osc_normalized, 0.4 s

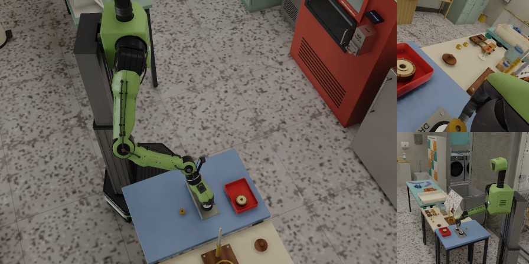R 361 -468 78, 3 2 -100, 59 -80 0, 8, tips 10 31 123, 17 64 125, 7 45 63, -10 43 56. Base. Camera 303 -1341 1882, 1 57 -82, 100 -2 0

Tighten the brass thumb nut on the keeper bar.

[0.000, 0.000, 0.000, 0.000, 0.000, 0.000, 0.81, -0.075, -0.118, 0.031, -0.012, 0.131, 0.041, 0.000, 0.000, 0.000, 0.000, 0.000, 0.000, 0.000, 0.000, 0.000]
